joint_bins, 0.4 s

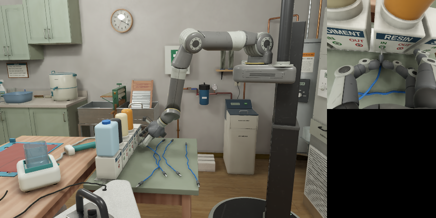R joints -44 82 -19 96 22 -38 117, 657 233 769, 67 10 -74, 27 -96 11, 5, tips 0 -16 158, 30 94 177, 0 12 161, -30 94 177. Torso joints 939. Camera -16 1428 1276, 40 -89 -21, -92 -40 -2

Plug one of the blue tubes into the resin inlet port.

146 113 140 125 100 159 128 0 128 129 128 128 128 128 128 126 127 128 129 128 128
